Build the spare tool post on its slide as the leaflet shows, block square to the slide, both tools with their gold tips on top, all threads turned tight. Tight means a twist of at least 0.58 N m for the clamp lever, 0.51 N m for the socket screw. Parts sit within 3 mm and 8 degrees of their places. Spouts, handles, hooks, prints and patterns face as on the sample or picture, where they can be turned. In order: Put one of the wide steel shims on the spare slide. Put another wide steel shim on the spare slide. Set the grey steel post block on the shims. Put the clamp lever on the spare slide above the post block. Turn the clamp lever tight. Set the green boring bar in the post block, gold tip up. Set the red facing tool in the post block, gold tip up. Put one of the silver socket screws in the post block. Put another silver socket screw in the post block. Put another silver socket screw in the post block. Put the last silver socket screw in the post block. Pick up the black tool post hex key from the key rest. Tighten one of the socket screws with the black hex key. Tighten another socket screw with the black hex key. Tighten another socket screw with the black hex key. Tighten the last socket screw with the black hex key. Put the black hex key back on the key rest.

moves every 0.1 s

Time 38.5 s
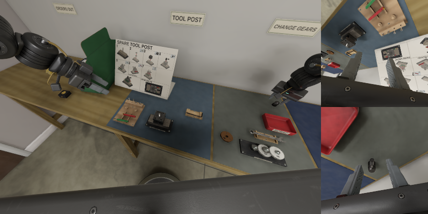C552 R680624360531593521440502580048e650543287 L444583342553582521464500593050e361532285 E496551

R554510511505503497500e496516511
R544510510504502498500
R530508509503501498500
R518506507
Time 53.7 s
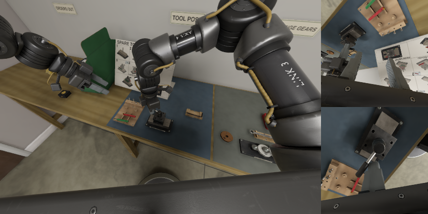C552 R492615333500600500542500409000e548520329 L444583342553582521464500593050e362532285 E496551

R511500528
R520500524
R526500517
R530500507
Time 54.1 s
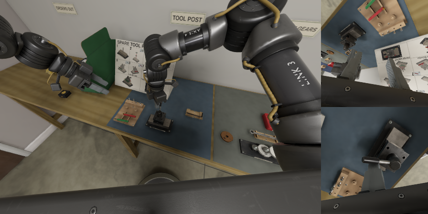C552 R500615341500600500542500409000e555521330 L444583342553582521464500593050e362532285 E496551

R531500499
R528500490
R524500483
R516500481
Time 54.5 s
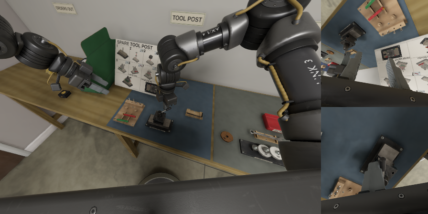C552 R511615336499600500542501409000e566520330 L444584342553582521464500593050e362532284 E496551

R510500482
R505500485
R503500489
R501500493
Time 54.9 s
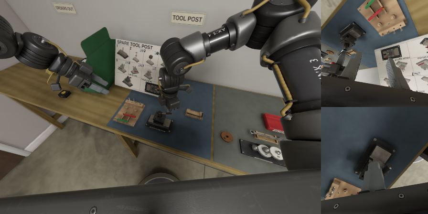C552 R512615332499600501542501409000e569519330 L444584342553582521464500593050e362532284 E496551

hold
hold
R501498499 L500509496501502503466
R502495505499501500540 L499521495501505507500e504499506
